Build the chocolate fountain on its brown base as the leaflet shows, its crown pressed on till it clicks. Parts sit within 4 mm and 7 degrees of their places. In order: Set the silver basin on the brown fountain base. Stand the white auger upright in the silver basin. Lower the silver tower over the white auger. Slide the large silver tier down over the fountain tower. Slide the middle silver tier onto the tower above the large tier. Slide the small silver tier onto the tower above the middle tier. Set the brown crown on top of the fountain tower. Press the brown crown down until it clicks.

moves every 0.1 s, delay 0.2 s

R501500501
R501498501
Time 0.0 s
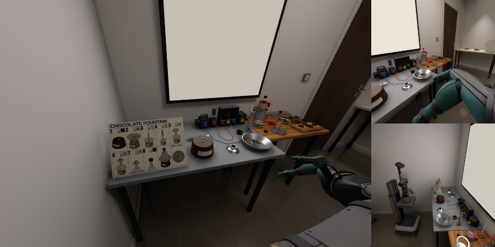C528 R582575320464567564583492555080t513490603i518589604m503590605e506563250

R501494501e500494500
R500488501e500488500
R500481501e500480500
R500475501e500475500
R501468501e501472500
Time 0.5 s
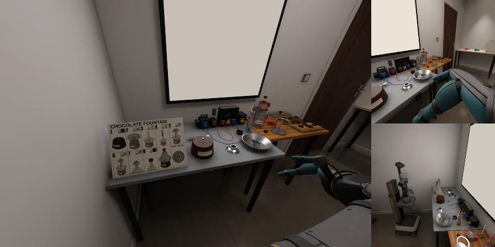C528 R582574320464567564583492555080t513490603i518589604m503590605e506561250

R501467501e501471500
R501467501e501471500
R500470501e500471500
R500471501e500471500
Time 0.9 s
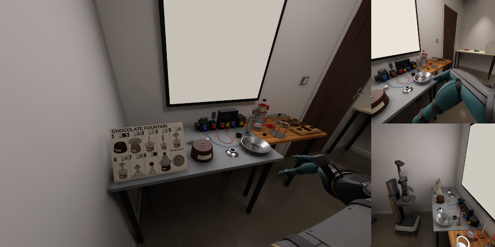C528 R582574319464567565584492554080t513490603i518589604m503590605e505562250

R500471501e500471500
R501471501e500471500
R501472501e500471500
R501473501e500471500
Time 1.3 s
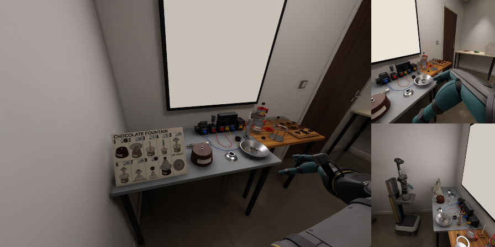C529 R581570319464567565583492555080t513490603i518589604m503590605e505558249

R501473501e500471500
R500471501e500471500
R500471501e500471500
R500470501e500471500
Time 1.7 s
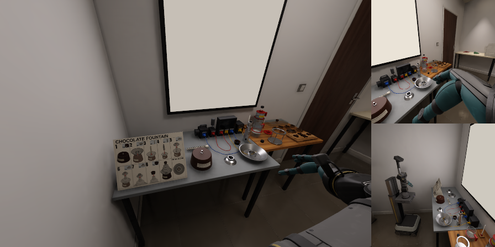C528 R581573320464567565584492554080t513490603i518589604m503590605e504562251

R501471501e500471500
R501471501e500471500
R501472501e500471500
R501476501e499472500
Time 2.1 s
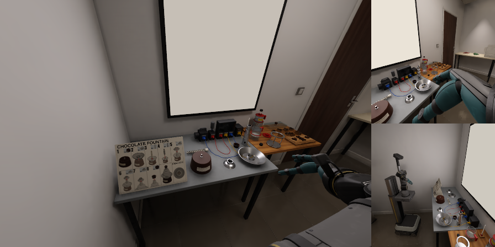C528 R583575321464567564583492555080t513490603i518589604m503590605e507563252

R501481501e499475500
R501488501e499483500
hold
hold
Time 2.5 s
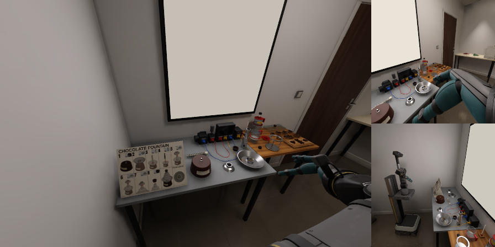C529 R582575318464567564583492555080t513490603i518589604m503590605e505563249

hold
hold
B502501501
B509503502
B518506504
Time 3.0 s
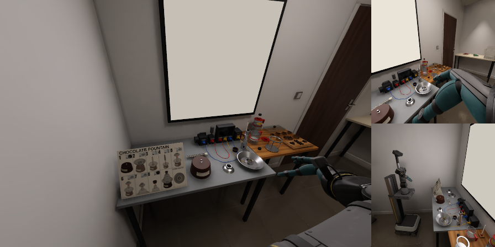C528 R582577319464567565583492555080t513490603i518589604m503590605e505564250

B528509506
B537512508
B545514509
B552517511
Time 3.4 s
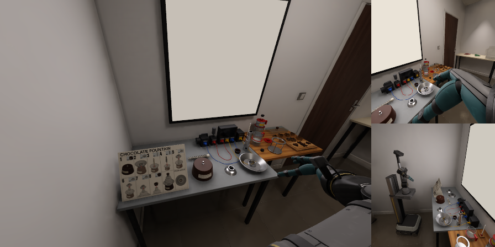C528 R576579323464567565583492555080t513490603i518589604m503590605e498566257

B558519513
B563521514
B566522514
B568523515
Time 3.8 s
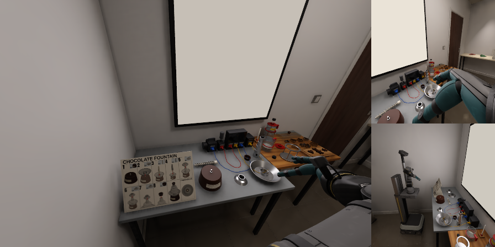C528 R580575323463567564583492555080t513490603i518589604m503590605e504562253

B569523515
B569522515
B567522515
B564521514
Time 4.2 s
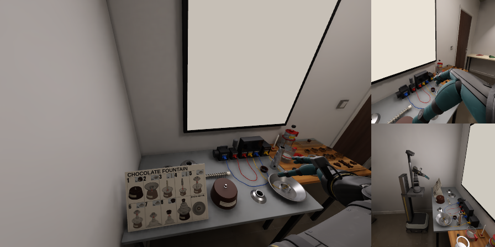C528 R581576325463567564582492556080t513490603i518589604m503590605e504563258

B560520513
B555518512
B548516511
B540513509
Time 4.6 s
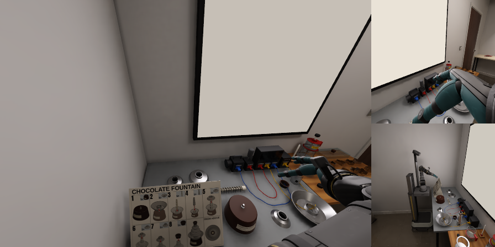C527 R578574323464567564583492555080t513490603i518589604m503590605e502562253

B531510507
B522507505
B513504503
hold
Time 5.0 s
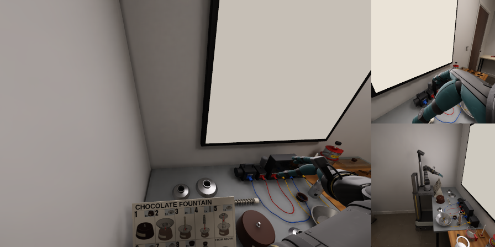C529 R580576321464568564583492555080t513490603i518589604m503590605e504563252

hold
hold
hold
R500500502
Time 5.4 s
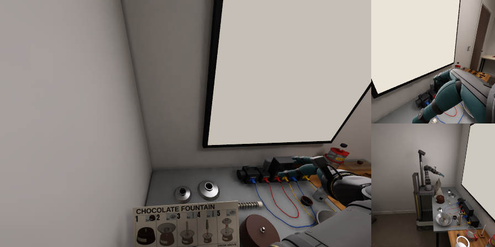C528 R581576320464567565584492554080t513490603i518589604m503590605e504564251

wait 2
R502501501
R505502501499500499500
R512506502497499497500
R522510502494498495500
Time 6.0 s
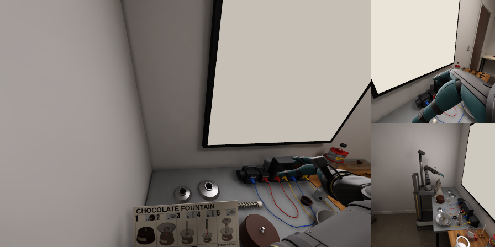C528 R581576320464567565584492554080t513490603i518589604m503590605e504564251

R535518503491496492500
R548525503488494489500
R559533503485493486500
R566538502482492483500
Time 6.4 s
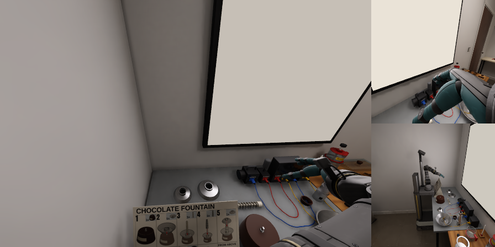C528 R588580320467573559582491557080t513490603i518589604m503590605e512559253

R570541502481491481500
R571542501480490479500
R572543499479490478500
R571543497479489476500
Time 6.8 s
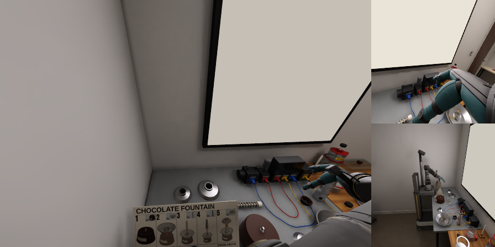C528 R609592320476588541574489567080t513490603i518589604m503590605e531554258

R571543497479489476500
R571543497479488476500
R571543499480489477500
R571543500481490478500
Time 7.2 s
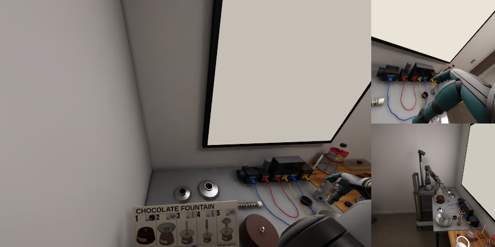C528 R629604319493598520564488576080t513490603i518589604m503590605e544554263

R571544502483491479500e555523516
R570546504484492481500
R568550505486493483500
R563554506488494485500
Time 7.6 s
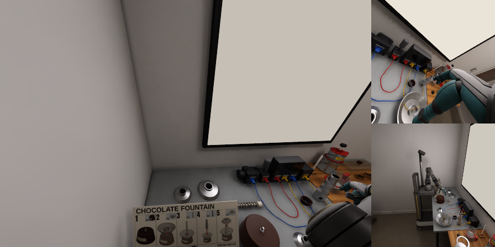C528 R653618317515599500551492585080t513490603i518589604m503590605e562559269

R556561507490495487500
R549567507492496489500
R540573506494497491500
R532577504495498493500
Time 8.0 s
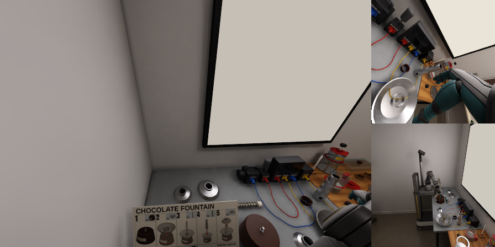C528 R676638319533593486543498590080t513490603i518589604m503590605e582575275

R522575503497499495500
R514571502
R508558502499500498500
R504545501
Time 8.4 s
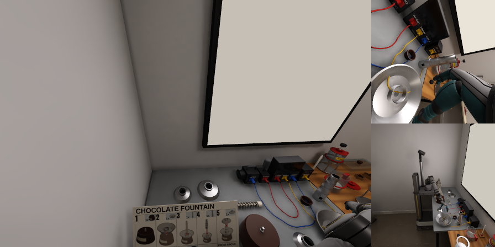C528 R686662320540590482541500591080t513490603i518589604m503590605e593590277

R501528501
R500516501
hold
hold
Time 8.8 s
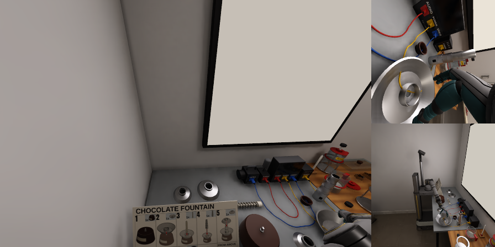C528 R688676320541589481541500591080t513490603i518589604m503590605e596597277

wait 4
R499499501
hold
hold
R500501500t500502501i500498501m500497500
R500503500t500505501i500495501m500495500
R502509501m500495500
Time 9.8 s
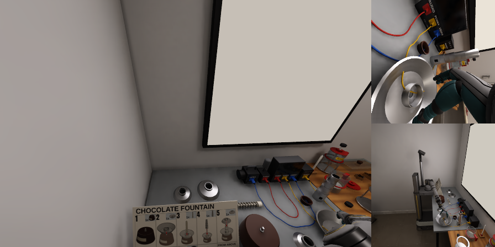C528 R688677320541589481541500591080t513490603i518589604m503590605e596597277

R504515502t500506500i500495500m500495500
R506522502500499499500t500505500i500496500m500495500
R507527502t500507501i500496501m500498500
R506526500t500501500i500499500m500498500
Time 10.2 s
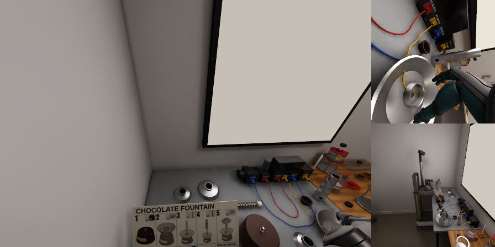C528 R689680320541589481541500591073t513496604i518582605m503583605e597601278

R504523500
R502515500
R501509500
hold
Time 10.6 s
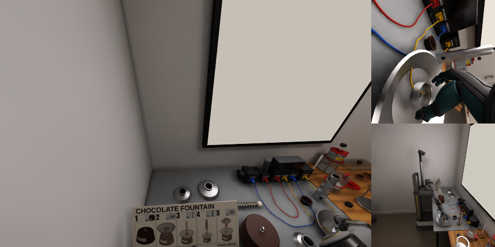C528 R691688320542589482540500592068t513499605i518580606m503581605e599607277

hold
hold
Rt500504500i500497500m500497500
Rt500509500i500492500m500492500
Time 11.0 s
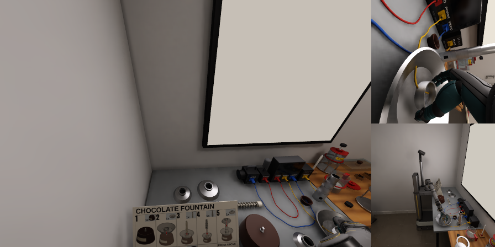C528 R691690320542589482540500592069t513499604i518580605m503580605e599610277

Rt500506500i500496500m500495500
Rt500508500i500495500
Rt500517499i500490500m500495499
Rt501527497i500484499m500492499
Rt501526496i499482499m500492499
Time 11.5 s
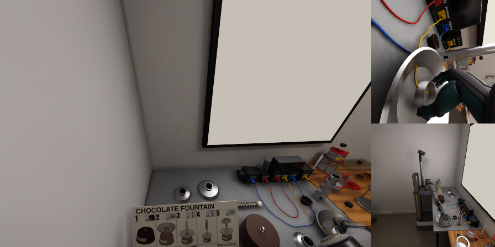C528 R691690320542589482540500592056t513506604i518574605m504575605e599610277

R500498501t502528495i499479498m500489499
R499494501
R497485500500499500500
R494473500500497500500t502528494
R484459499500491500500
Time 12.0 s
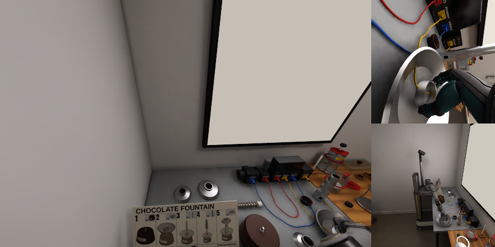C528 R691690320542589482540500592052t513508605i518573606m503572605e599609277

R472447498500483500500
R455442497500473500500
R441441496500466500500
R429447496500461500500
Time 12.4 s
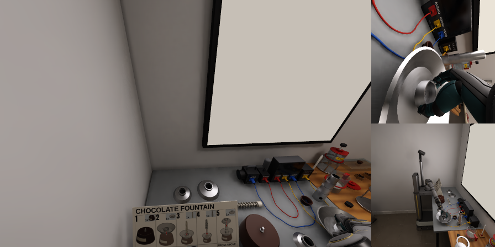C528 R686677320544589486530500595052t514508605i518573606m503572605e597595269

R423452496500460500500
R418461495500460500500e468461460
R415469495500461500500
R412478495500462501500
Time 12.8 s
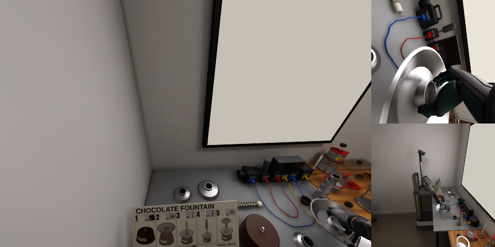C528 R665661319546589505490500599052t513508605i518573606m503572605e588579253

R411484495500463501500
R411490495500463501500
R411494495500463501500
R410498495500463501500
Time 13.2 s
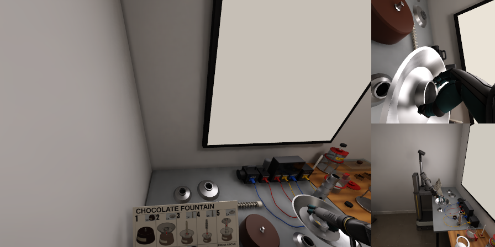C528 R637654318540589522451500587052t514508605i518573606m503572605e578570245

R411500495500463501500
R415503496500465501500
R422504496500468501500
R436506497500473501500t500528495m501491499
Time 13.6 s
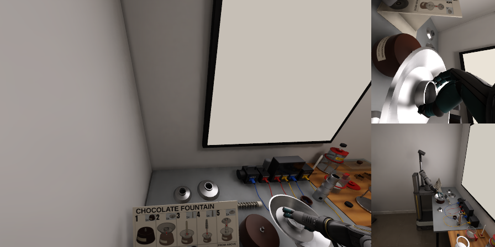C528 R612653317530589535424501565052t514508605i518573606m503572605e571566243

R450506498500479501500
R468505499500486501500
R482503500500492501500
R492502500
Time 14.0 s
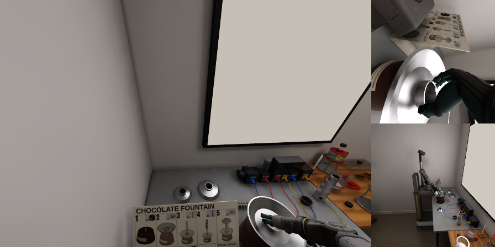C528 R589655316517589543407500536052t513508605i518573606m504572605e566563243

hold
R499500501
hold
hold
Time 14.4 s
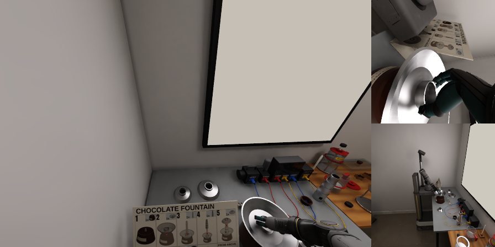C528 R585656316514589544405500532052t512508605i518573606m504572605e566563243

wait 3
Rt502528494
hold
hold
R501501501
R501503501
R501508501
R502513502
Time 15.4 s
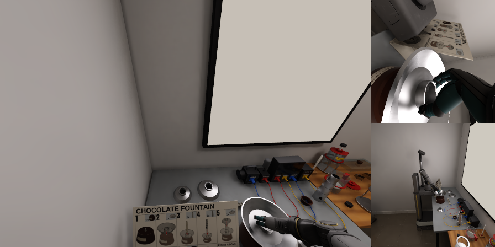C528 R585656316514589544405500532052t512508604i518573606m504572605e566564243

R501519501499500501500
R501521501
R500521501
R500518501t503528495
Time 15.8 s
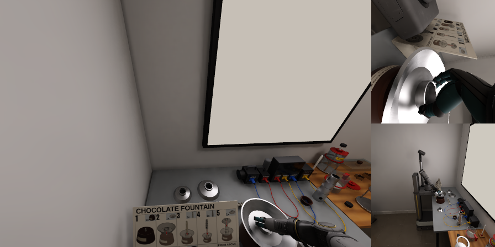C528 R586660316514589544405499532052t512508604i518573606m504572605e570566243

R500513501
R500508500
hold
hold
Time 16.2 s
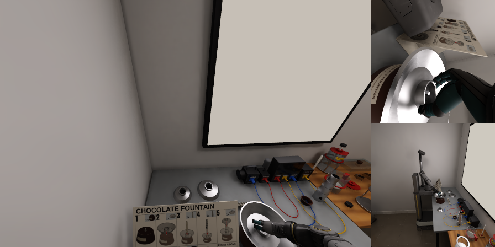C528 R586666316513589543405499532052t514508605i518573606m504572605e576570242

hold
R500499501
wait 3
R500500501t501524496i499483498m500492499
Rt500510500i500493500m500497500
Rt500499500i500501500m500501500
Rt500499500i500501500m500501500
Rt500499500i500502500m500502500
Rt500498500i500502500m500502500
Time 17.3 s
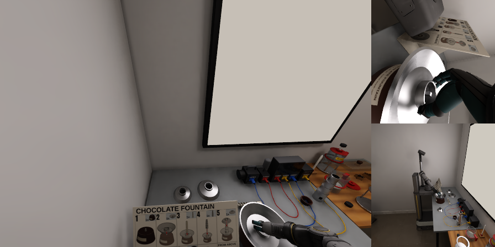C528 R586667316514589543405499532056t513506605i518575606m504574606e576570243

Rt500496500i500504500m500504500
Rt500493500i500507500m500506500
Rt500495500i500504500m500503500
Rt499497500i500501500
Rt499500500i500497500
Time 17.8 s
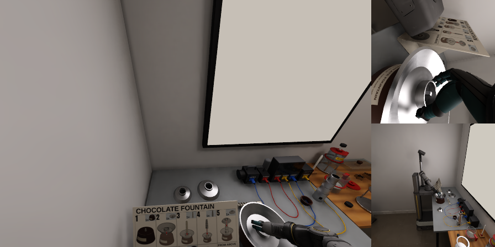C528 R586667316513589543405499532068t513499605i518581606m504579606e576570243

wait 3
R500498500
R500495499
R499484496
R498471492
R497455488
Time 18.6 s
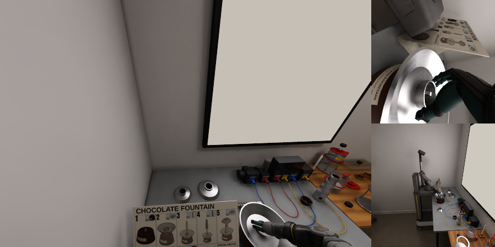C528 R586666316513589543405499532067t513499605i518578606m504579606e575569242

R495445485
R495450486e448477501
R494461489e464490491
R495470492500499501500e492513459
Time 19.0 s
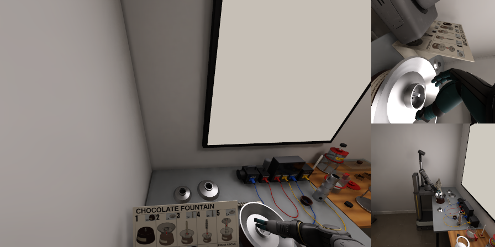C528 R585652312514589543405500532067t513499605i518578606m504579606e558560243

R498477494e505523450
R500483496501500500500e509523456
Re505514476
hold
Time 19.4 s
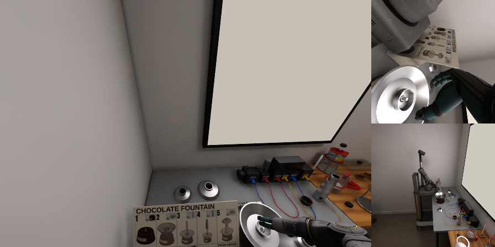C528 R584642309513589543405499531067t513499605i518578606m504579606e557564231

R500499501
hold
hold
hold
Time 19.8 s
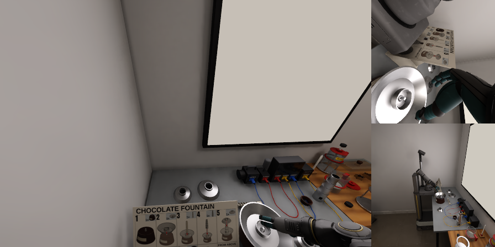C528 R584641308514589543405499532067t513499605i518578606m504579606e557566228

R501499503500501500500
R504498507501504502500
R507497514502509504500
R511496520503514507500
R516495526504519510500
R520494532504523513500
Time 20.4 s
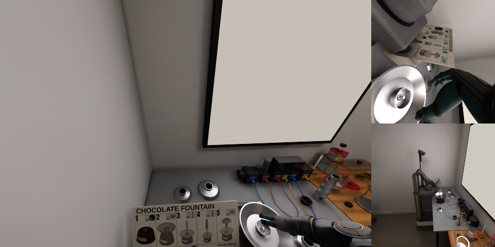C528 R585640311514589544407496537067t513499605i518578606m504579606e559566229

R525494537504528517500
R530495541504532521500
R536498544504536524500
R541502546502540528500e531510519
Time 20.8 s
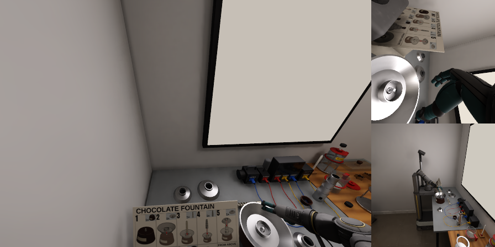C528 R591638321512589544421481559067t513499605i518578606m504579606e566568232

R546508547500544531500e531510525
R550515547498548534500e531510531
R554524545496551536500e530511536
R556533541494554538500e529512541
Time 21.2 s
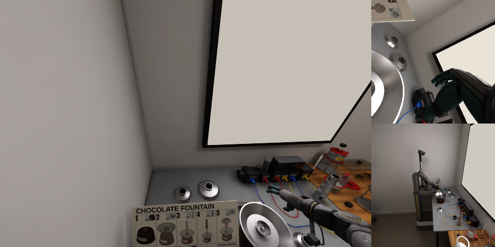C528 R602639333504590543455463582067t513499605i518578606m504579606e573570237

R556542536493556538500e526513546
R555549530491558537500e522513550
R553555524489560534500e517514555
R550557517488562531500e512514558
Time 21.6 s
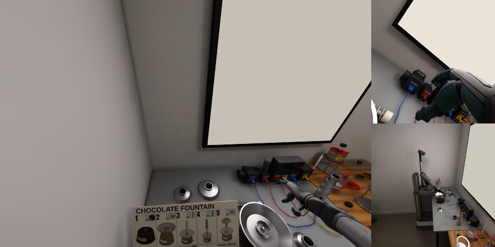C528 R621650348488591540531466589067t512499605i518578606m504579606e584575253

R547555510489563526500e506514561
R542549504490563521500e499514562
R538540500491563515500e492514562
R532528499492562510500e485513561
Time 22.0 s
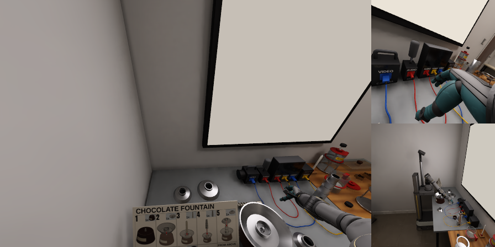C528 R636668353482590539587496550067t512499605i518578606m504579606e587579272

R525516498494561504500e478512561
R517504499497559499500e471511559
R508494501498558494500e467513557
R497487503499556491500e463515553
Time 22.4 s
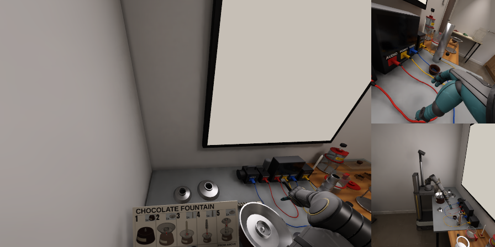C528 R647677352498592539598509484067t512499605i518578606m504579606e582583291

R483484505499554489500e462518549
R469483507499551489500e461520544
R457484508498546490500e462522539
R448486509497540492500e463521533
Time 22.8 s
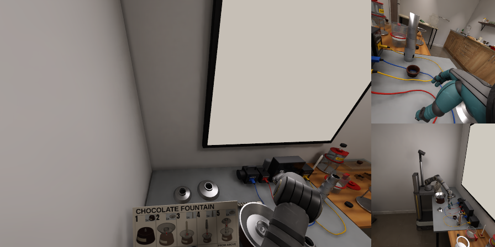C528 R648675352524591533577503436067t512499605i518578606m504579606e574587303

R444488509497534494500e466520527
R443489509497529495500e469518522
R446490508496524496500e473516516
R451491507496519496500e477514514
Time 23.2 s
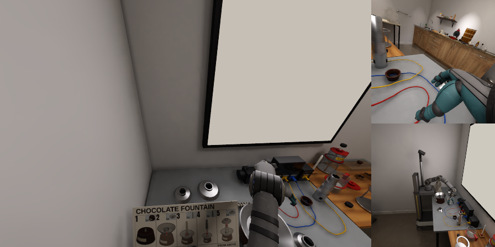C528 R633669354545588513536495407066t512499605i518578606m504579606e560594316

R459493505497515497500e481511510
R468495504498511498500e485508507
R478497502498507499500e490507506
R488498501499504500500
